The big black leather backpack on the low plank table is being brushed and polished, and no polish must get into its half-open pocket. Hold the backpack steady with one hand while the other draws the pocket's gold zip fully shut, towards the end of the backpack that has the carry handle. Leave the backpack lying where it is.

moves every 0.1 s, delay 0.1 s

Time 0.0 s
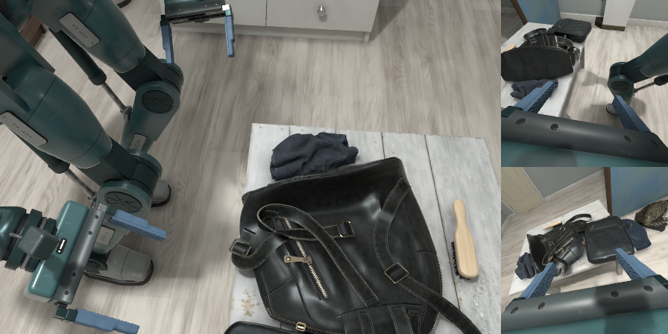C553 R469633305584554491482512402110e370564347 L475640419509560420402518502110e404576479

hold
Le503499509
Le508498524
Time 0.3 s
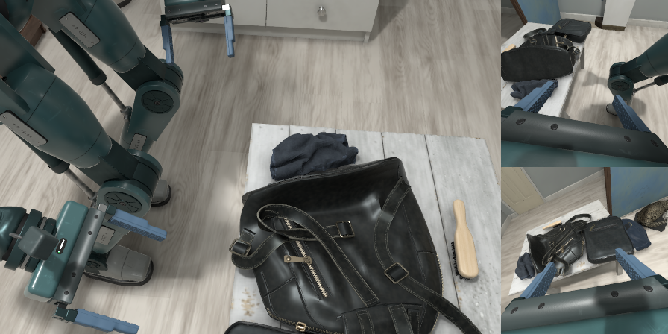C553 R469634305584554491482512402110e370564347 L475640419509560420402518502110e404576479

L500500500e513497534
Le516496535
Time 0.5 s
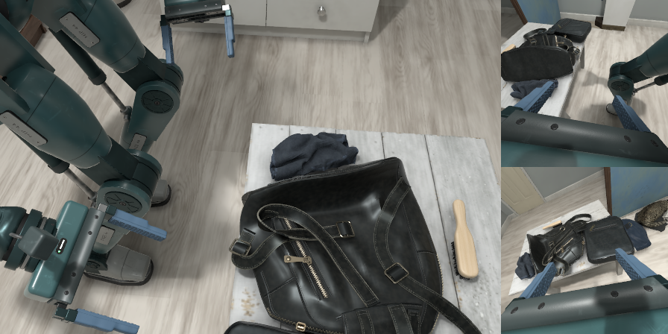C553 R469634305584554491482512402110e370564347 L475640419509560421402517502110e405576483

Le519494534
L499499499e521493532
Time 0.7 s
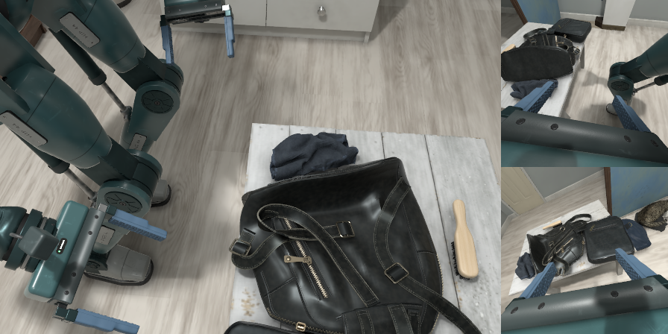C553 R469634305584554491482512402110e370565347 L475640419509560421402518502110e408575490

Le523492530
Le524492527
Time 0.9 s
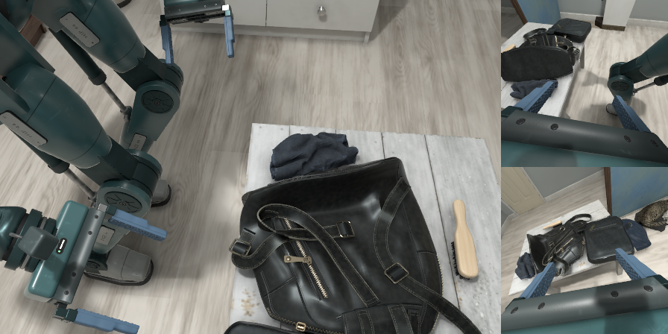C553 R469633305584554491482512402110e370564347 L475640419509560421402518502110e413573497

Le526491524
Le526491521
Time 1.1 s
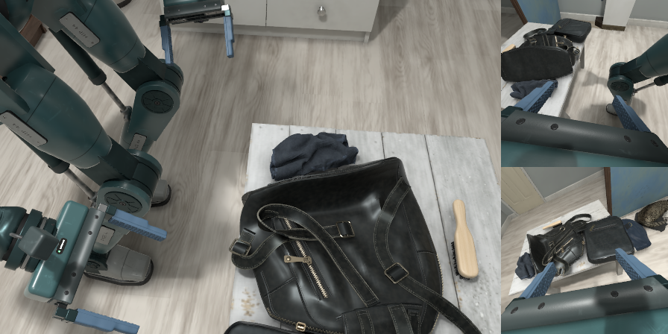C553 R469634305584554491482512402110e370564347 L475640419509560421402518502110e418572503

L500500500499500500500e527490519
R502501501500500501460 L500500499500500501460e526491515
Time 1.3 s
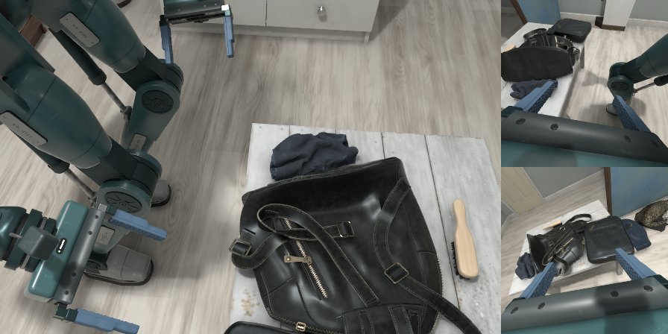C553 R469634305584554491482512402110e370564347 L475640419509560421402518502110e423570507

R509502506499499504460 L505499493503496503460e520495506
R517504511499498506460 L511495484505492504460e511503494
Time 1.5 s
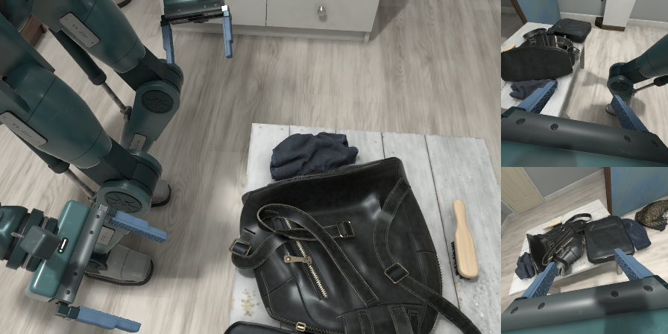C553 R470634305583555491482512402101e370564346 L476640419509561421401517501100e428568511

R523504515498497507460 L518491474506489505460
R526504517498497508460 L524489467506488505460
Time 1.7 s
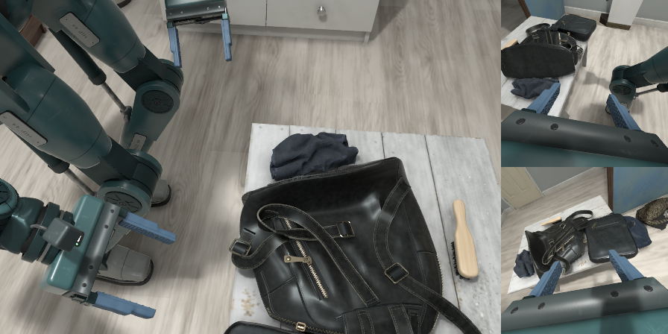C553 R474635308581559492484510402083e371564342 L478639415512564424401514496082e431568510

R527505518498498509460 L529488463507487505460
R528506518498498510460 L531488460507488505460
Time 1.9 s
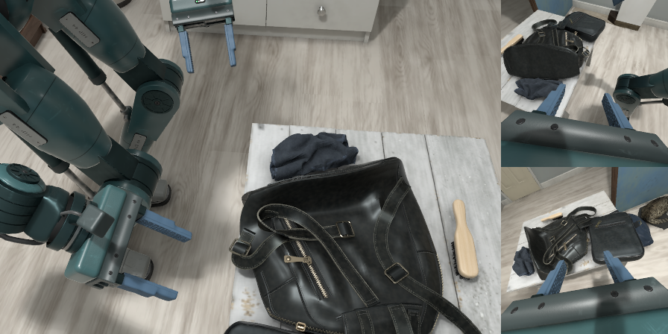C553 R479635311577563493485507401065e374566343 L484636407516568428401510488064e431571504

R529507518497497511465 L531488459506489505460
R529506518497497511500 L530488459506490505460e516510449
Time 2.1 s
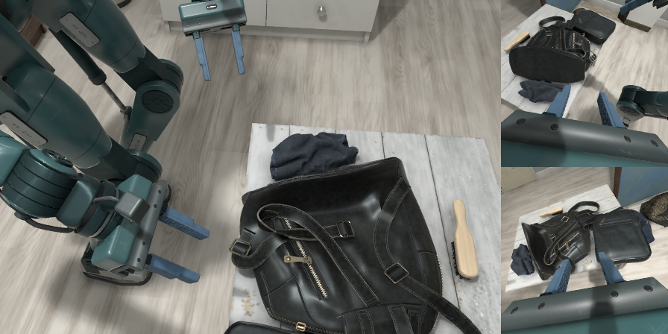C553 R485637315573568493486504401047e381571350 L490634399519572433402507480046e431576493

R529506519498497510500 L529488459506491504460e520505449
R529505519498497510500 L530488457505491504467e523501448
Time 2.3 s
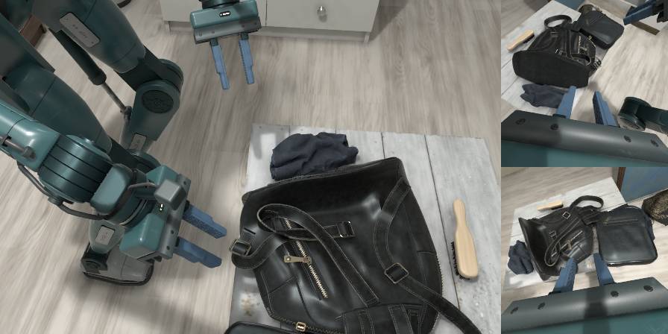C553 R491638319567574493488501401029e388575355 L496631390521575438404505473028e434578482

R530505519497497510500e534509508 L530489456505491504500e529496450
R529505519497497511500e533507501 L529490457505491504500e538489456
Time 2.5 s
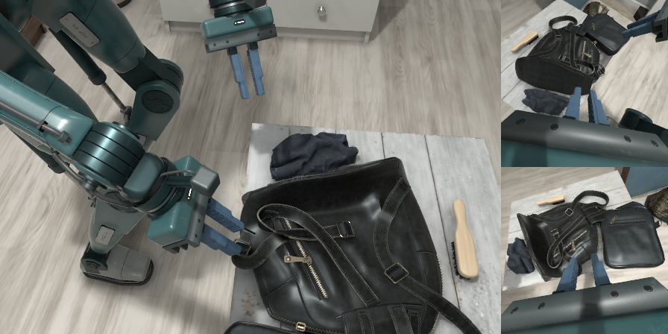C553 R498639323562578493490499400026e396577358 L502629381523578442406503467010e439578471

R527505517498497510500e532505499 L527491460505492504500e542483463
R524504515498497509500e530504497 L525494464505492504500e541480466
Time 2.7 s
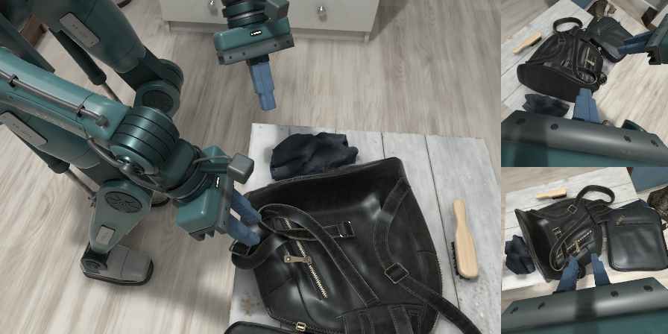C553 R504640327556582493493496400026e403578359 L508627372524581446408502462000e446576462

R520503513498498508500e526503497 L521495470504493503500e534479470
R515502509498498507500 L516497478503495502500
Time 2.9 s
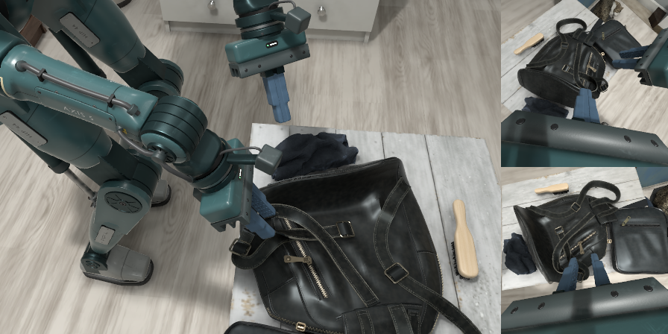C553 R509641330551586493495495400026e409579358 L514626365524583451410501457000e455572454

R508501506 L509499488
hold
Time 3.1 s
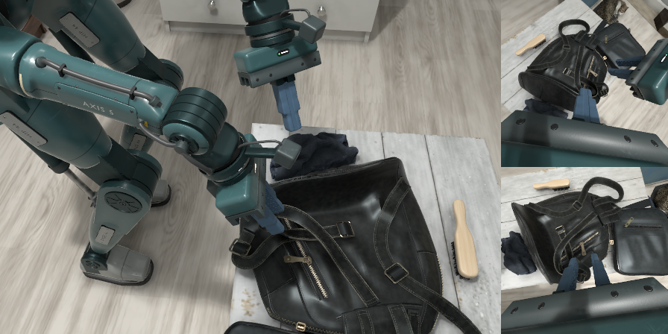C553 R511641331547588492496493400026e413580358 L516626361525585453411500454000e460568449

L500500500500499500500
R500499500500500500500
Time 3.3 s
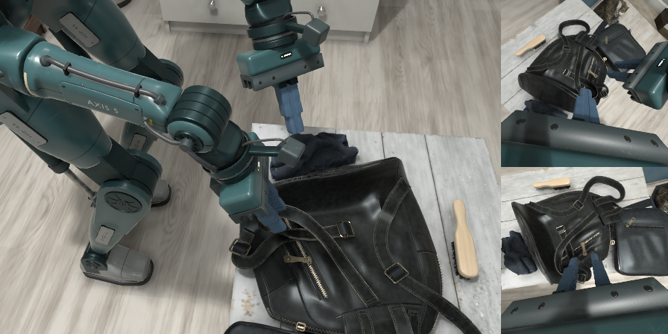C553 R512641332547588492496493400026e414580358 L517626360525585453411500454000e461567447

hold
hold
R500503500e500503499 L500503500e500503501
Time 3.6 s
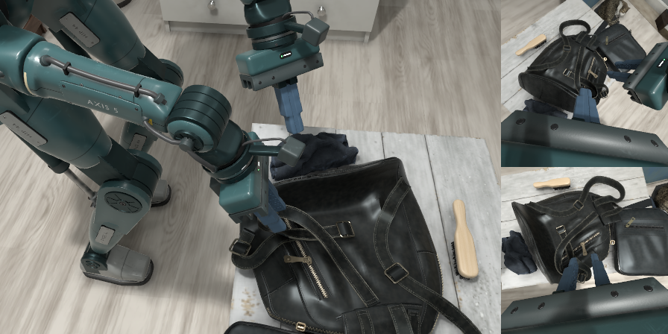C553 R511641332547588492496493400026e414580358 L517626360525585453412500453000e461567447

R500510500e500510499 L500510500e500510501
R500519500e501518499 L500518501e500518500
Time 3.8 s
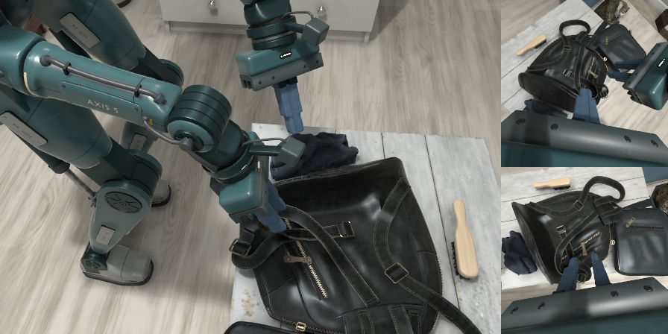C553 R512641332547588492496493400026e415580358 L517626360525585453412500453000e461568447

R500525500e501522500 L500525500e499522500
R500527500e502523500 L500528500e499523499
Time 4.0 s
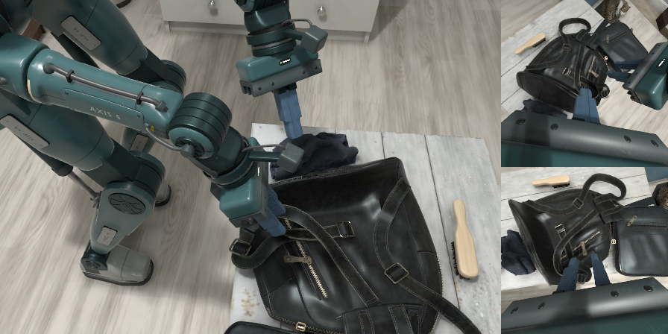C553 R511645332547588492496493400026e415583358 L517630360525585453412500453000e461571447

R500526500e501522500 L500526500e500522499
R500521500e501521500 L500521500e500521500
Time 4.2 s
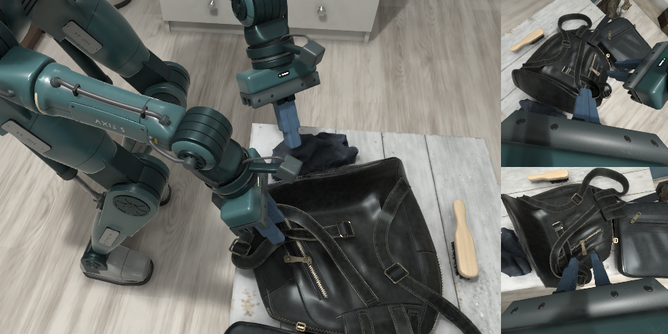C553 R511651332547588492496493400026e415588358 L517636361525585453412500453000e461576447

R500520500e500521500 L500520500e500521500
R500520500e500521500 L500520500e500521500
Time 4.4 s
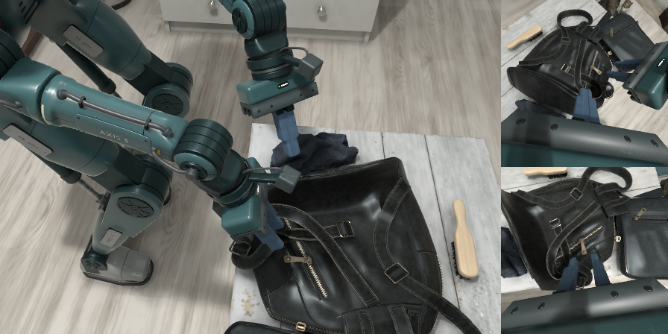C553 R512656332547588492496493400026e415592358 L517640361525585453412500453000e460580447

R500521500e500521500 L500521500e500521500
R500519500e500521500 L500519500e500521501
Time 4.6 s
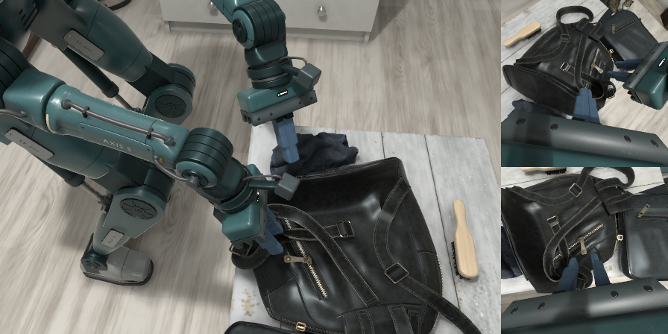C553 R512660332547588492496493400026e415597358 L517644361525585453412500453000e460585447

R500512500e499519500 L500512500e501519502
Le501511502
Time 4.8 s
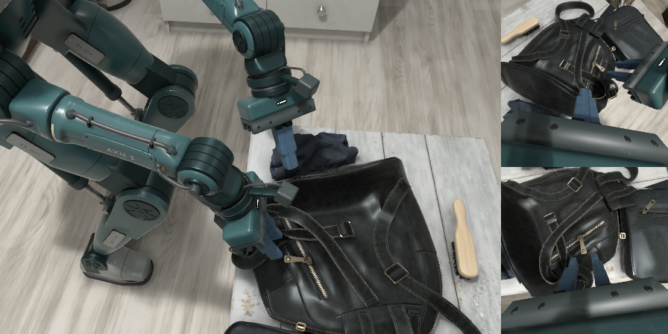C553 R512664332547588492496493400026e415601358 L517649361525585453412500453000e460589447

hold
hold
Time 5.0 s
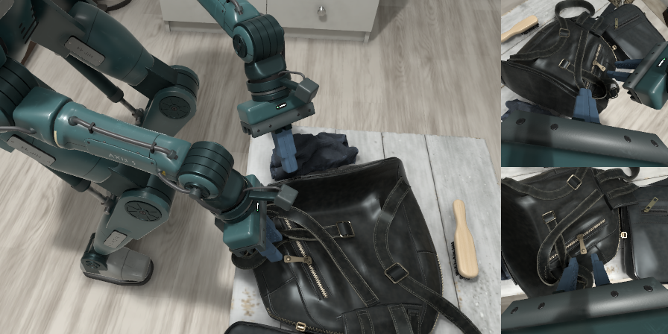C553 R511665332547588492496493400026e414604358 L517650361525585453412500453000e461592447

hold
hold
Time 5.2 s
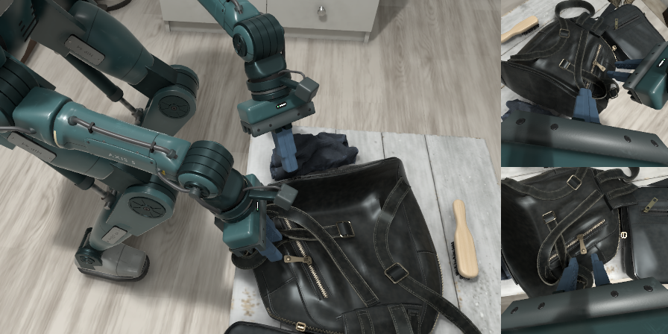C553 R511665332547588492496493400026e414604358 L517650361525585453412500453000e461592447

R508506499500499500500 L501512499
R515512499 L502523499
